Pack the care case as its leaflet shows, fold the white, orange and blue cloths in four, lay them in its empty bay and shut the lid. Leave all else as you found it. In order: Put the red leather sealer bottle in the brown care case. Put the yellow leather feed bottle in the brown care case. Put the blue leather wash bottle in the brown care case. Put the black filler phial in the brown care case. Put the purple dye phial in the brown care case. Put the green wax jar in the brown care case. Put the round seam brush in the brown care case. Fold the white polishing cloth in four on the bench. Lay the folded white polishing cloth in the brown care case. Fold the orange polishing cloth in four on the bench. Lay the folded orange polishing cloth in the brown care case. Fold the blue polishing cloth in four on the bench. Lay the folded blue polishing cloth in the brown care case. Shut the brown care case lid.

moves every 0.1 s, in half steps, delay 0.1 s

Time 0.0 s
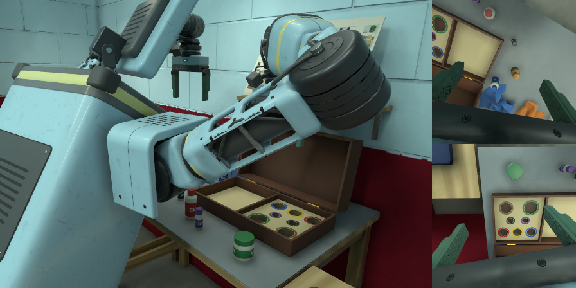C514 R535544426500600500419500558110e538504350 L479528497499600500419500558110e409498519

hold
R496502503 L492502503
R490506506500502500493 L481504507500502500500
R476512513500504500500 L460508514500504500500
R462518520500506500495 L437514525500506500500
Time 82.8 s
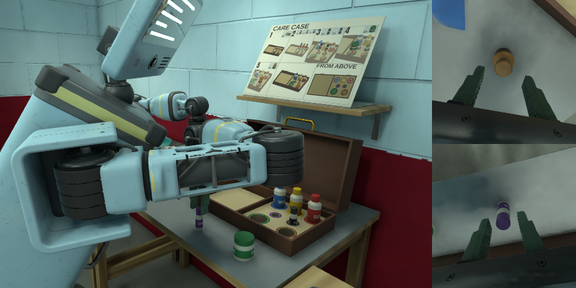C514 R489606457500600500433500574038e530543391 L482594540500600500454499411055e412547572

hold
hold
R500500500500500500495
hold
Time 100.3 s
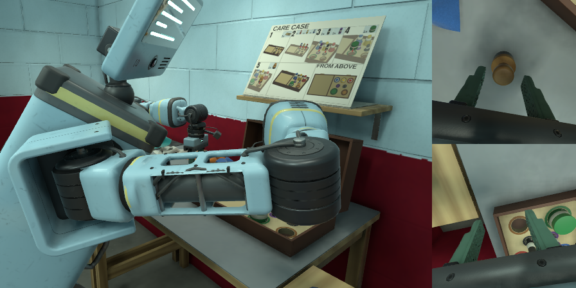C514 R540583419500600500433500574060e528536343 L482602540500600500454500411052e411549572

R513488409e466496422 L499512502
R511486408 L499512502
R511486408 L500512500500500500497
R512486410 L498512499500500500497
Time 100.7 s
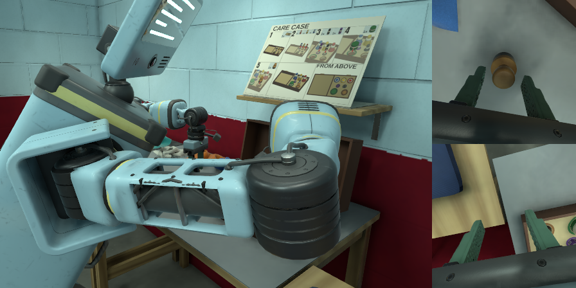C514 R542580399500600500433500574060e520537326 L481605540500600500454500411052e411550572

R512486410 L500510500
R511486412 L500510500
R511486417 L500510500
R510490438 L500508500
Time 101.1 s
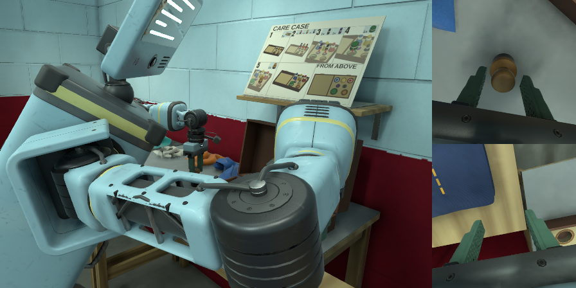C514 R545577381500600500433500574060e511539313 L481607540500600500454500411049e411550572

R506494463 L500506500
R501498483
hold
hold
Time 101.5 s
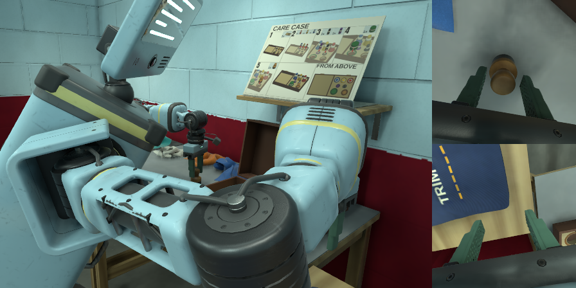C514 R546576375500600500433500574060e508540310 L481608540500600500454500411049e411551572

hold
L500500500500500500495
hold
L500500500500500500495
hold
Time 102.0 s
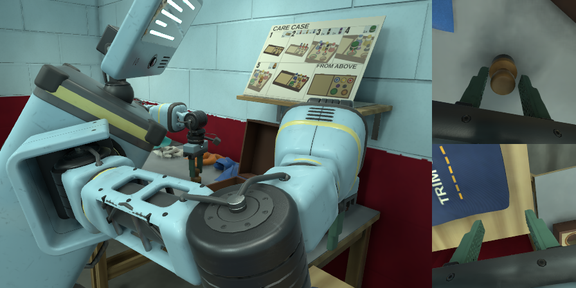C514 R546576375500600500433500574060e508540311 L481608540500600500454500411040e411551572

L500500500500500500495
hold
L500500500500500500495
hold
